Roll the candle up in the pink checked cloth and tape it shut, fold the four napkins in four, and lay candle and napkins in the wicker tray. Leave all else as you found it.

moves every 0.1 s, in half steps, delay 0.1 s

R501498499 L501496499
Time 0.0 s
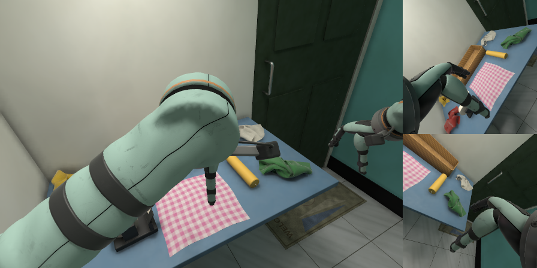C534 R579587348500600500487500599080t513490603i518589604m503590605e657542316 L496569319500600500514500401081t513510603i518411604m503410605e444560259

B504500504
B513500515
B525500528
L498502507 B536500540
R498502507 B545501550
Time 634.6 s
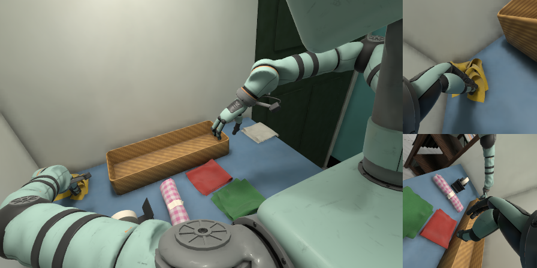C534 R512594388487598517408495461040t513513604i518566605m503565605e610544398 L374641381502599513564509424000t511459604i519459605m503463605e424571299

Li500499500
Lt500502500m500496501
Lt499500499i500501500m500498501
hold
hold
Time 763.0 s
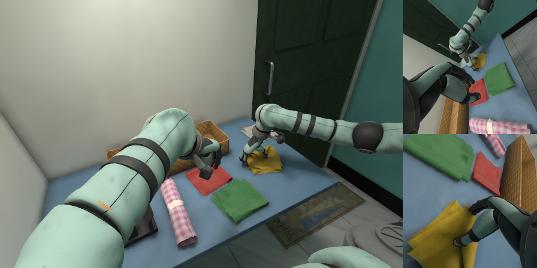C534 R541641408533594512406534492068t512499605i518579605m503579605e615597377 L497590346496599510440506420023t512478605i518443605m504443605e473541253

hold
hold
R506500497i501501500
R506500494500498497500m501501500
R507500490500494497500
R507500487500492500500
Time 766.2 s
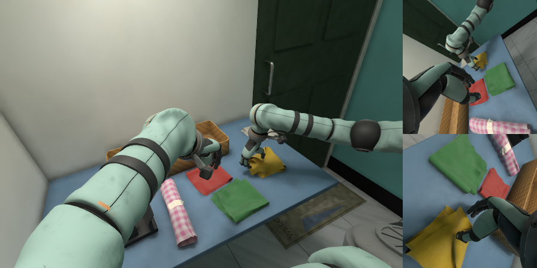C534 R539635400539588529415546475048t513509604i518570605m504570605e611595376 L497590346496599510440506420023t512478605i518443605m504443605e473541253

R482494498506496492500
R486496500507496493500
R493496498506498494500
R497496497
R501496499
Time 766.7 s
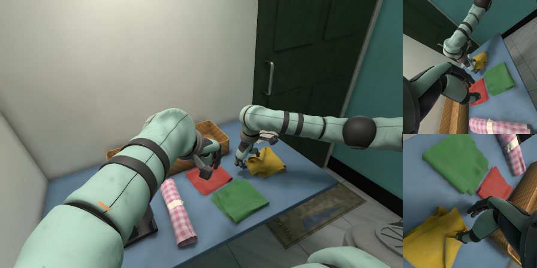C534 R534634401544583534419553475050t512508604i518570605m503570605e603589373 L497590346496599510440506420023t512478605i518443605m504443605e473541253

hold
hold
R504496499500504503500t500503500i500497500m500497500
R503494497500510506500t500506500i500495500m500495500
R503494497498514507500i500495500m500495500
R504494499498518510500t500505500i500495500m500496500
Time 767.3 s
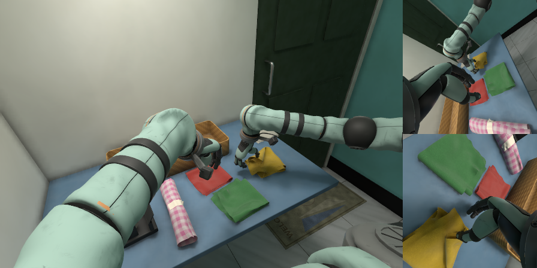C534 R534634401543584532416551480043t513511604i518567605m503567605e603590373 L497590346496599510440506420023t512478605i518443605m504443605e473541253

R504492499498522513500t500505500m500498500
R503492497498524513500t500501500
R504494496498524513500t500505500i500496500m500498500
R504494496498524513500t500499500i499500500m500499500
R506494497500522511500t500499500i500501500
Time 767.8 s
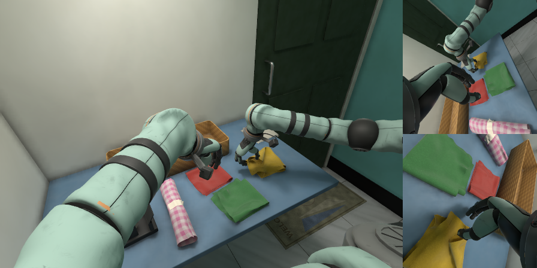C534 R534633400539589522409541498033t513517604i518562605m503564605e608593375 L497590346496599510440506420023t512478605i518443605m504443605e473541253

R504494499501522510500
R503494497500524511500
R504496496501524513500
R504496496503524511500
R506496497503524511500
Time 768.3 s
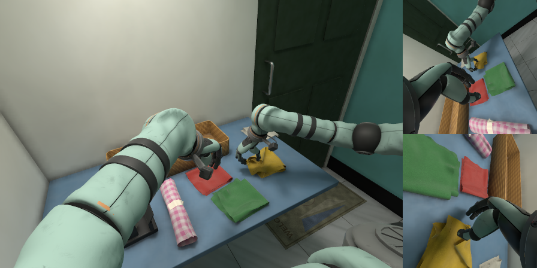C534 R534632399533593514407530519036t512515604i518564605m503563605e612597375 L497590346496599510440506420023t512478605i518443605m504443605e473541253

R506496497504524510500
R506496497504524510500
R504498496504524510500e510500507
R503498497504522510500e510492513
R504496499504522510500
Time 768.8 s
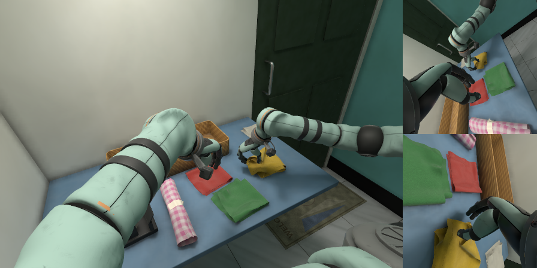C534 R535633398527596511411520542036t513515604i518564605m503563605e615600376 L497590346496599510440506420023t512478605i518443605m504443605e473541253

R506496497504524507500
R504498496506524509500
R504500496506524509500
R506500494506524509500
R504498496507524507500
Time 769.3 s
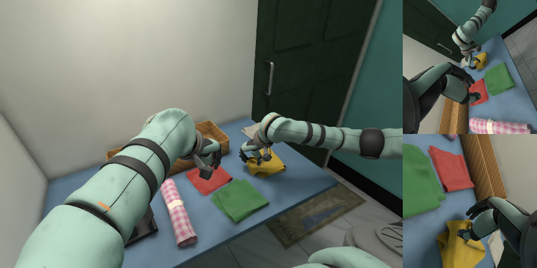C534 R535633398521597509422511562036t513515604i518564605m503563605e617602375 L497590346496599510440506420023t512478605i518443605m504443605e473541253

R506500497507524507500
R506502497507524507500
R504500496508524506500
R503500494508524506500
R504502496508526506500e489504489
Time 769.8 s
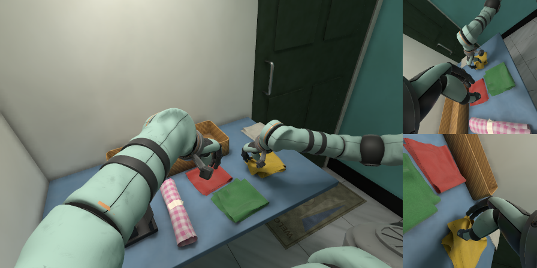C534 R536634397517598512439501579036t513515604i518564605m503563605e616606372 L497590346496599510440506420023t512478605i518443605m504443605e473541253

R504502496507526504500
R506502497508524503500
R506504494508524503500
R504502496508524503500
R504502496508522503500
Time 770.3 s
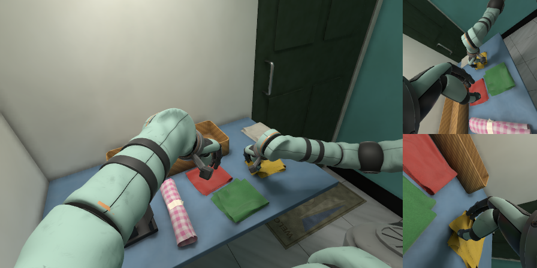C534 R536635397516598515460493591036t513515604i518564605m503563605e613608368 L497590346496599510440506420023t512478605i518443605m504443605e473541253

R506502497506516503500
R503500497506512503500
hold
hold
R504498496506500503500t500503500i500497500m500497500
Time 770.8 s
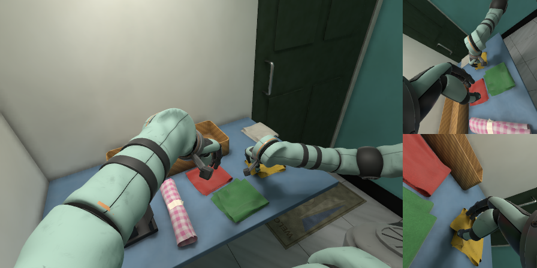C534 R537636396516597518471488595036t513515604i518564605m503563605e610610364 L497590346496599510440506420023t512478605i518443605m504443605e473541253

R504500493513498504500i500498500m500499500
R504502490518496505500t501509498i500494499m500497499
R506506489521496507500t500501500i500499500m500499500
R506508489520498506500t500507499i500495500m500497500
R506508492515498504500t500498501i500500501m500499501
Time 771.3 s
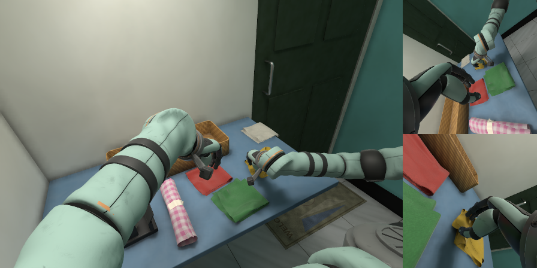C534 R537638395511594532470472591027t513520604i518560605m503561605e613613364 L497590346496599510440506420023t512478605i518443605m504443605e473541253

R504508496510498504500t500504500i500497500m500498500
R501510499t500497501i500501500m500501500
R503512500i500501500m500501500e500494506
R503510500m500501500
R503508500
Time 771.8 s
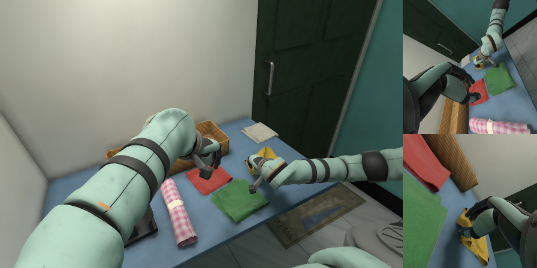C534 R537641394509592538470466589027t513520605i518559605m503560605e615614364 L497590346496599510440506420023t512478605i518443605m504443605e473541253

R501506499500500500500
hold
L503498500
hold
Rt501498500
R504502501
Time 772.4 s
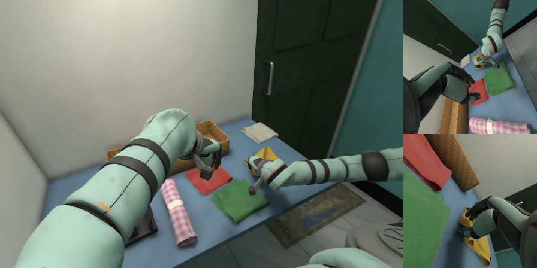C534 R537642394509592538470466589027t512520604i518559605m503560605e615614364 L497591346496599510440506420023t512478605i518443605m504443605e473541253

R503502503t501498500
R501502507500500500500t501497500
R501502510499500499500
R500502511497500500500t502498500
R498502513497500500500t502499501
R500502514497500500500
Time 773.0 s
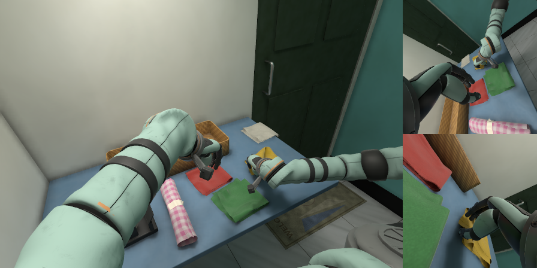C534 R536642396509593537469468590029t511518604i518559605m503560605e615613364 L497590346496599510440506420023t512478605i518443605m504443605e473541253

R500502514499500499500t503500501
R498504513499500499500
R500504511497500500500t503501500
hold
R503504506500500500500t504502500
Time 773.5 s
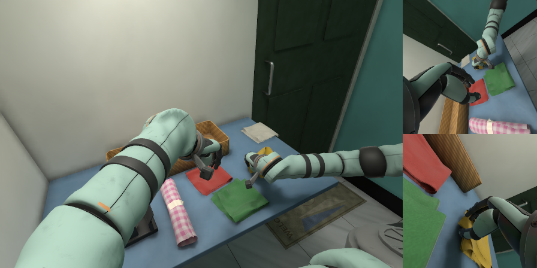C534 R536642399510594534469471590030t512517605i518559605m503560605e614611366 L497590346496599510440506420023t512478605i518443605m504443605e473541253

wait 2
R501502501
Rt502503500i500497500m500497500
Rt501505500i500494500m500495500
R501502501500500500500
R503502503t500504500i500494500m500495500
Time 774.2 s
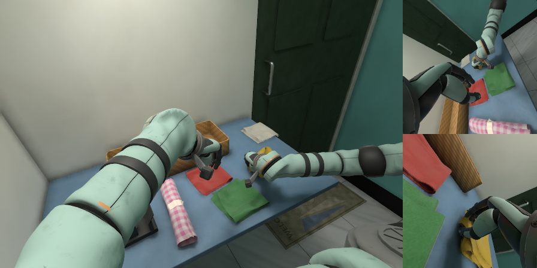C534 R535642399510594534469471591024t512520604i518557606m503558605e614610366 L497590346496599510440506420023t512478605i518443605m504443605e473541253

R501502504497502500500t500503500i500494500m500495500
R501502504t500503500i500494500m500495500
R501502504499500499500t501503501i500494500m500495500
R501502504499500499500t501503501i500494500m500495500
R503502503497502500500t501504501i500494500m500495500
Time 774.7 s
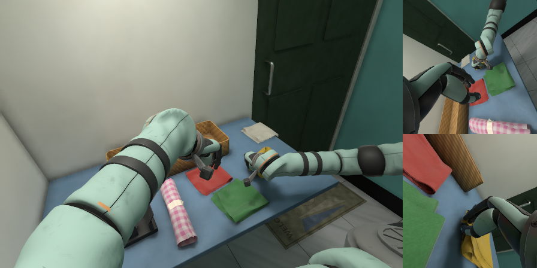C534 R535643400511594532469473591011t511526604i518548606m503551605e613610366 L497590346496599510440506420023t512478605i518443605m504443605e473541253

R503504503497502500500t501505500i500493499m500495500
R501504504t502506500i500493498m500495500
R501504504499500499500t502506500m500495500
Rt502506500m500494500
Rt502507500m500494500
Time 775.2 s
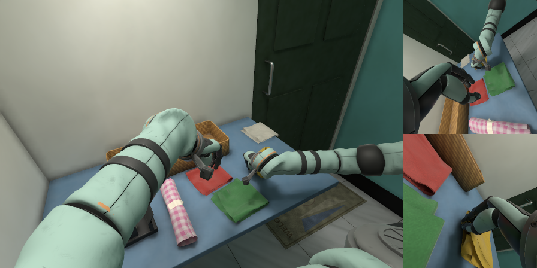C534 R535643401512595530470475592000t511531605i518541605m503544606e612609366 L497590346496599510440506420023t512478605i518443605m504443605e473541253

Rt502507498i499496498m500497498
Rt503516495i498490496m501494497
Rt504523490i497486493m501491494
Rt505526489i497484492m501490495
hold
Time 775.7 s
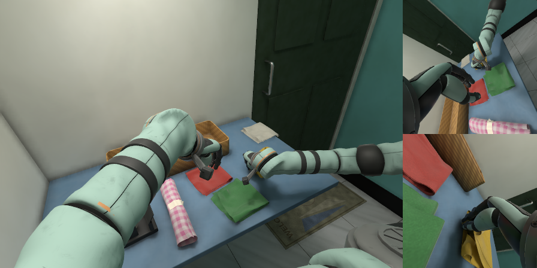C534 R535643401513595529470476592000t511532605i518540605m504542607e612609366 L497590346496599510440506420023t512478605i518443605m504443605e473541253

hold
hold
hold
R504498501497500503500
R507492502496498504500
R508484500494496506500
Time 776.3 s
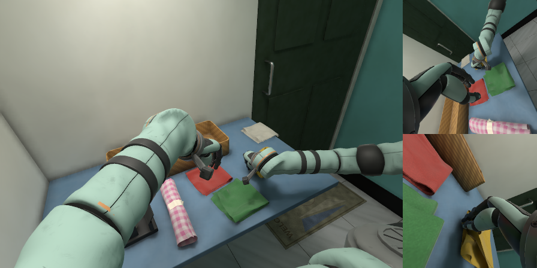C534 R535643401512595529470476592000t511533605i519540605m504542607e612609366 L497590346496599510440506420023t512478605i518443605m504443605e473541253

R510478499491496508500t503518493i498489495m500492496
R511476497490496510500t503513496i498492497m499494497e520498517
R513476499490496510500
R514476500493494510500
R513476502491494511500m501494497
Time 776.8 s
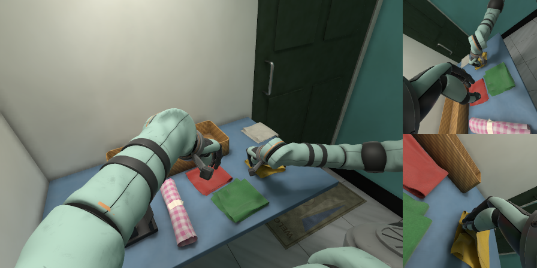C534 R537639401503598521468481593000t510532605i517540605m503542607e618610370 L497590346496599510440506420023t512478605i518443605m504443605e473541253

R516480502491494511500
R517480500491494511500
R517480503491496511500
R517482503491496511500
R520482503490494513500
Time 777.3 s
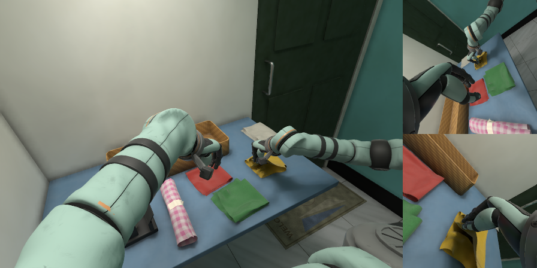C534 R540633401492599513465485592000t510532606i518540605m503542607e625611373 L497590346496599510440506420023t512478605i518443605m504443605e473541253

R521480505490494513500
R521482505491494511500
R520486503491494511500
R517488503493496510500
R514490503496498507500
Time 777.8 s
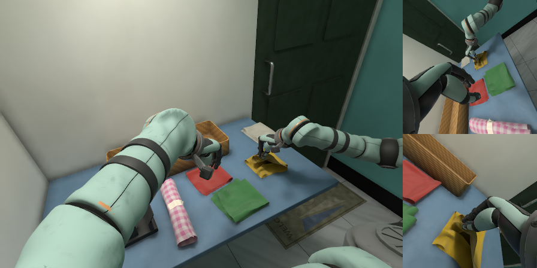C534 R545629402480598503461489591000t510532606i518539605m503542607e634612375 L497590346496599510440506420023t512478605i518443605m504443605e473541253

R508494500e513494507
R504496499499498501500
hold
R501498499500500500500
hold
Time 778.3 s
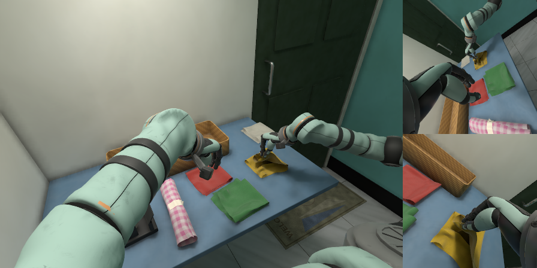C534 R546628402477597501459490591000t510532606i518539605m503542607e637612376 L497590346496599510440506420023t512478605i518443605m504443605e473541253

hold
hold
hold
hold
hold
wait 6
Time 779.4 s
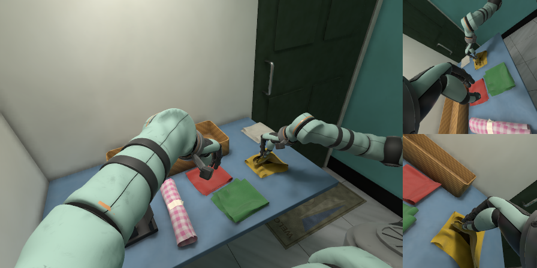C534 R546628402477597501460490591000t510532606i518539605m503542607e637612376 L497590346496599510440506420023t512478605i518443605m504443605e473541253

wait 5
R506494500499500501500
R510492502499498504500
R511490503497496506500
R513488504496496507500
R517488506494496508500
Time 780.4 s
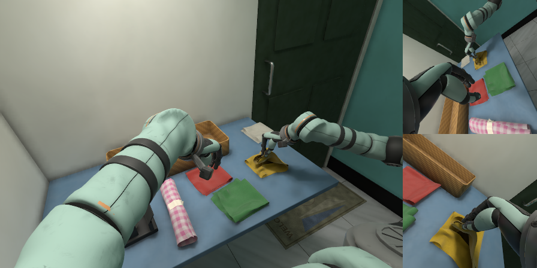C534 R547627403475597499458490590000t510532606i518539605m503542607e639612377 L497590346496599510440506420023t512478605i518443605m504443605e473541253

R517488506494496508500
R517488506496496507500
R517488506496496507500
R517488506496496507500
R517488506497496508500
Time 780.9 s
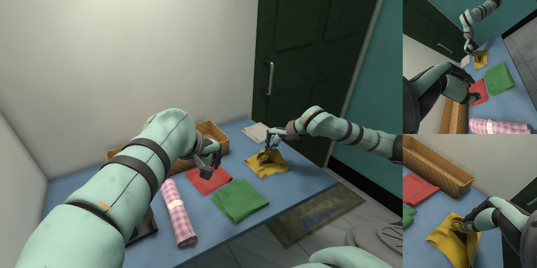C534 R551625404468595493456491589000t510532606i518539605m503542607e645612378 L497590346496599510440506420023t512478605i518443605m504443605e473541253

R517490506496496510500
R518490505496496507500
R518490505496496507500
R515492504496496507500
R514494503
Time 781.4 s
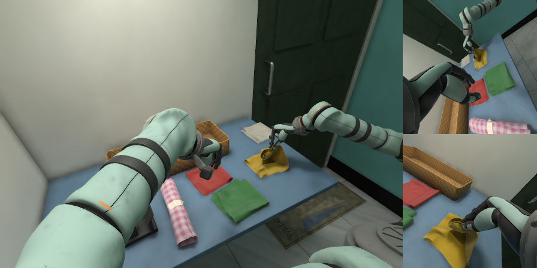C534 R555622406461592488453491588000t510532606i518539604m503542607e652612378 L497590346496599510440506420023t512478605i518443605m504443605e473541253

R510494502499498504500
hold
R504496499500500500500
hold
hold
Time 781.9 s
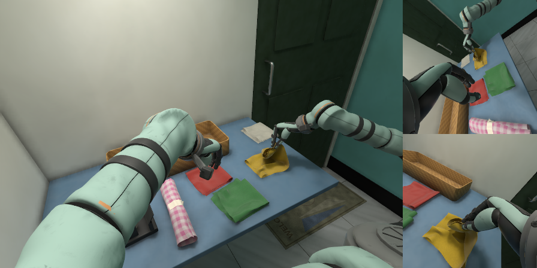C534 R557622407459590486452491587000t510532606i518539604m503542607e654612378 L497590346496599510440506420023t512478605i518443605m504443605e473541253

hold
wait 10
R499500499
R494502497503502497500
R489502494504502496500
R486504494504502493500
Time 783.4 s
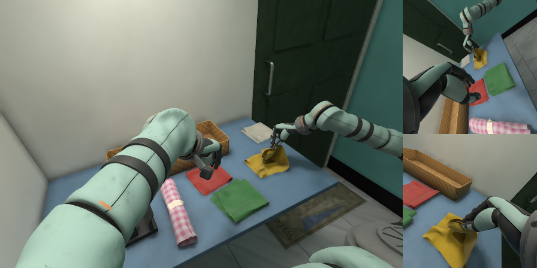C534 R555623406461591488452491587000t510532606i518539604m503542607e653612378 L497590346496599510440506420023t512478605i518443605m504443605e473541253

R485508493504502493500
R485508493506502494500
R485508493507502493500
R485508493506502492500
R487508493506502492500
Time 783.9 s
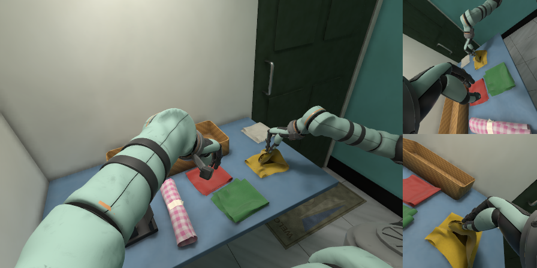C534 R551626405467594493453490588000t510532606i518539604m503542607e647612377 L497590346496599510440506420023t512478605i518443605m504443605e473541253

R486510491507502490500
R487512493509502492500
R487512493507502493500
R487514493509504492500
R487514493509504492500
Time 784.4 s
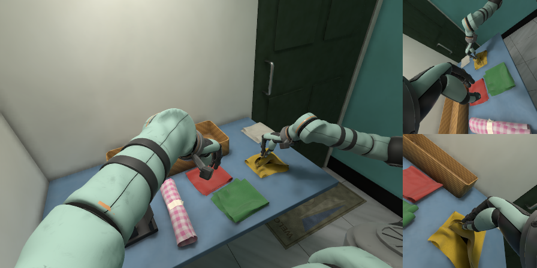C534 R546630403475597500454488588000t510532606i518539604m503542607e641612376 L497590346496599510440506420023t512478605i518443605m504443605e473541253

R487514493507502490500
R487512493509502489500
R490512493511504489500
R490510490510502490500
R492510486513502487500
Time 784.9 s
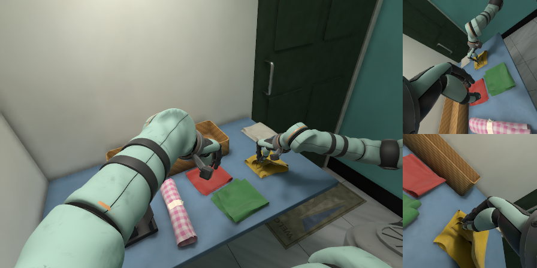C534 R543635402485598510455485588000t510532606i518539604m503542607e634613374 L497591346496599510440506420023t512478605i518443605m504443605e473541253

R492510483514502486500e472496494
R495508480514502486500
R498506477513500487500
R502506476510500490500
R506506477510500493500
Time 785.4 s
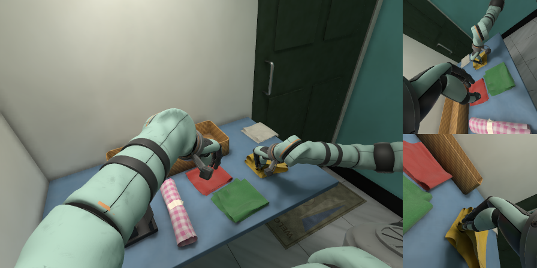C534 R541638397497597522454479586000t510532606i518539604m503542607e627613372 L497591346496599510440506420023t512478605i518443605m504443605e473541253

R507504479509500497500
R507502482507500499500
R507502485
R507500487503500500500
R504498493
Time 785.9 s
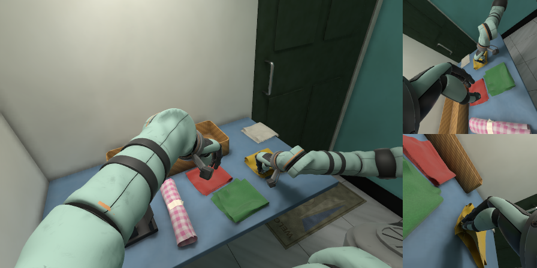C534 R543639393500596528454475585000t510532606i518539604m503542607e627616368 L497590346496599510440506420023t512478605i518443605m504443605e473541253

hold
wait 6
Ri499493497
R501496499501500501500t503509497i500498499m501499498
Rt503499499i500510502m500507499
R503496500503500500500t502493499i500514501m500512500
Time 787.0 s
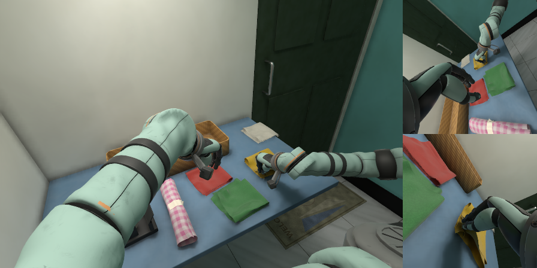C534 R543639392500596529454474585000t510532606i518539604m503542606e627617368 L497590346496599510440506420023t512478605i518443605m504443605e473541253

R503496500504500501500t503492499i500516501m500512499
Rt502492500i499514500
R501494499501500501500t501496500i500506499
R501494499501500501500m500501500
R501496499504500501500i500498499
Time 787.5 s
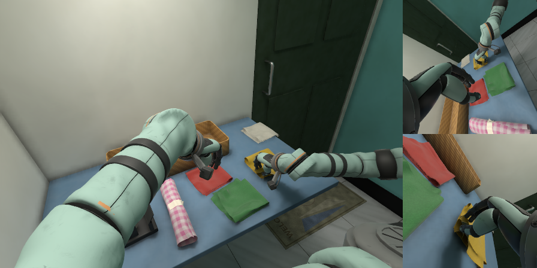C534 R543639392499595531454472584019t513524605i518556606m503555605e628617368 L497590346496599510440506420023t512478605i518443605m504443605e473541253

Ri500499500
R503496500501500501500t499500500
hold
hold
R497496497
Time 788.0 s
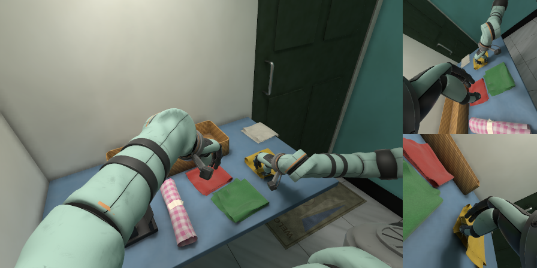C534 R542639393498594533454469584018t513524605i518555605m503555605e628617368 L497590346496599510440506420023t512478605i518443605m504443605e473541253

R492496494
R486494491
R483492488e480490500
R486492488
R490490490
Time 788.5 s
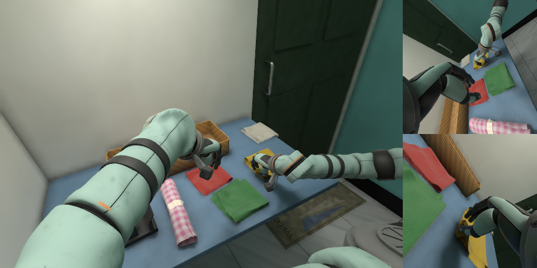C534 R539638391498594533454469584018t512524605i518555605m503555605e624616367 L497590346496599510440506420023t512478605i518443605m504443605e473541253

R493488493500498500500
R496488493500496500500
R499484493500494500500
R500482492497492500500
R502480493496490499500
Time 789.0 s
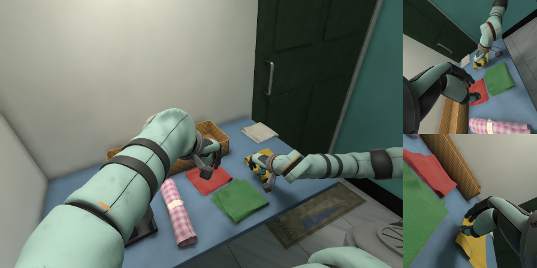C534 R537636389497594533452470582018t512524605i518555605m503555605e622615367 L497591346496599510440506420023t512478605i518443605m504443605e473541253

R502476493497486497500
R503474492494484497500
R504474493493484496500
R504472493496482496500
R504472490496482496500
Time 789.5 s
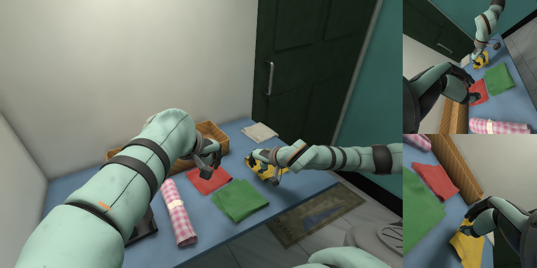C534 R537630387496596528441475576018t512524605i518555605m503555605e624613370 L497590346496599510440506420023t512478605i518443605m504443605e473541253

R504476493494486497500
R504482496496488499500e504486516
R504488496499494499500e503488511
hold
hold
